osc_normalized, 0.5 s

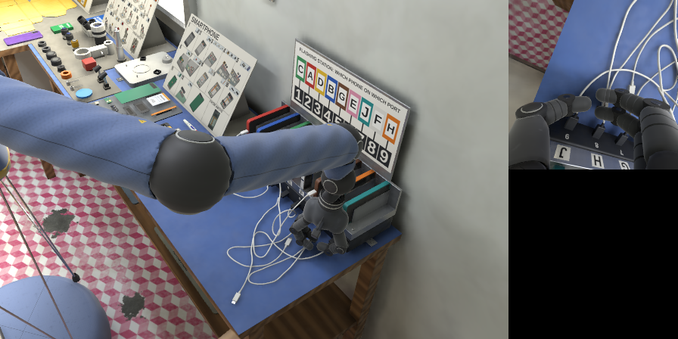R 731 -652 20, -2 12 -99, -40 91 12, 5, tips 0 -14 157, 15 13 159, -15 13 158. Base. Camera 108 -1206 1001, 45 60 -66, 81 -59 1

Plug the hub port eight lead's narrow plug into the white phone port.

[-0.034, 0.070, -0.057, 0.000, 0.000, 0.000, 0.92, 0.000, -0.027, 0.019, 0.000, 0.018, 0.017, 0.000, 0.018, 0.018, 0.000, 0.000, 0.000]
